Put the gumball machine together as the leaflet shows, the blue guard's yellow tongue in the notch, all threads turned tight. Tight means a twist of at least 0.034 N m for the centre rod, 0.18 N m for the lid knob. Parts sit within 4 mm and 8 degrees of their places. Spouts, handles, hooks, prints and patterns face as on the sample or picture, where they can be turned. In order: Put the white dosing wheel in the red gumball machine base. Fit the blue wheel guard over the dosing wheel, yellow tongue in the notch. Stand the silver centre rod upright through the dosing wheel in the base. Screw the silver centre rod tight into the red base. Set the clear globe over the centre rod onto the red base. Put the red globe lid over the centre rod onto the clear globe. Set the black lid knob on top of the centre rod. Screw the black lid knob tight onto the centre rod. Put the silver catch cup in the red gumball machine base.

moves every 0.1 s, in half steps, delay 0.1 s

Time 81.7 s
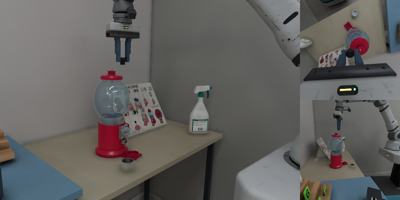C511 R474507465501600500416501446024e545436406

R467506480
R486514491
R494510498
hold
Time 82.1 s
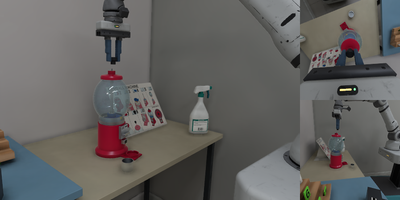C511 R468508462500600499420500441024e541439405

R500500500
hold
R502498500
R500500504
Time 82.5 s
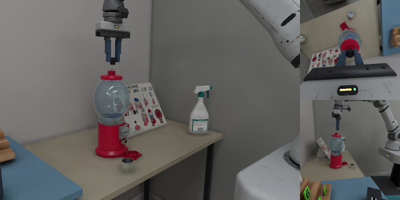C511 R467508462500600500419500441024e540439405

R497502510
R495506510
R495506510
R498508506
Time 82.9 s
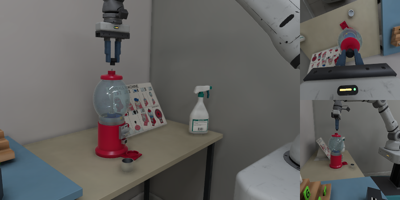C511 R467509463500600499419500441024e540440406

R498510504
R500512502500520500500
R500510500500552500500
R500510500500576500500
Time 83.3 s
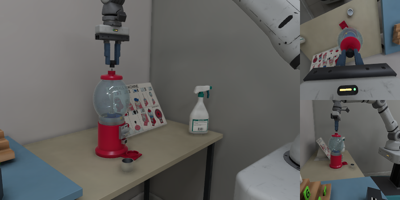C511 R466511464500600500414500448024e539441407

R500510500500584500500
R500510500500586500500
R500514500500586500500
R500516500500566500500
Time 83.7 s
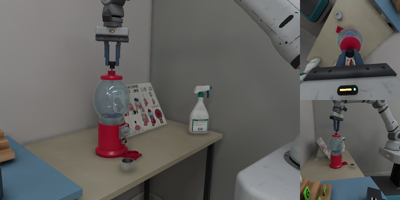C511 R466512464499600500400499504024e539441407

R500516500500534498500
hold
R500516502498500498500
hold
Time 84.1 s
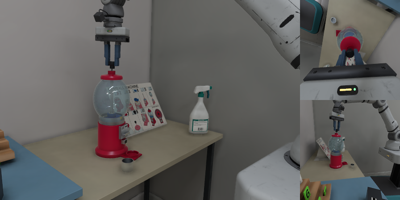C511 R466512464499600501404499526024e539441406

hold
hold
R504518502
hold
R504518504
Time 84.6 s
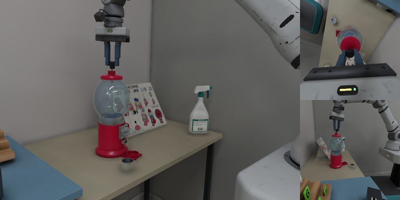C511 R466512464499600500404499526024e539441406

R502518506
R498518506
R496520504
R496520502
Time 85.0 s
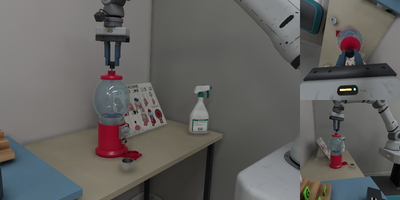C511 R466512464499600500404499526024e539441407

R496520498
R498520496
R500520496
R502520496
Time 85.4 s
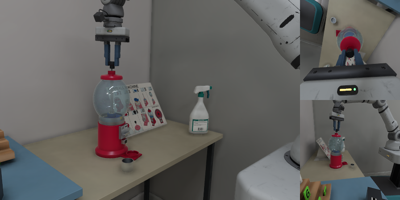C511 R466512464499600501404499526024e539441406

R504520498
R504520500
R504520502
R502520502
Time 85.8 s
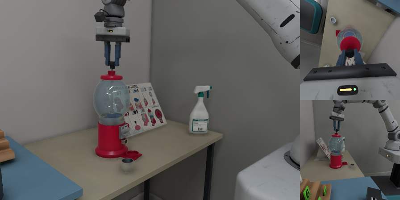C511 R467512464498600501404498526024e540440406

R500520500
hold
R500518500
R500516500
R500514500
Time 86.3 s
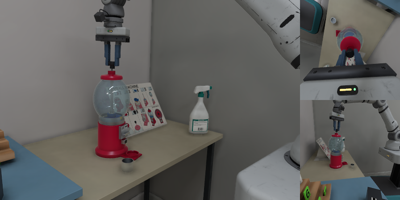C511 R466512464499600501404499526024e539441406

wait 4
R500512500
R500510502
R500508502
R502508500
R502508498
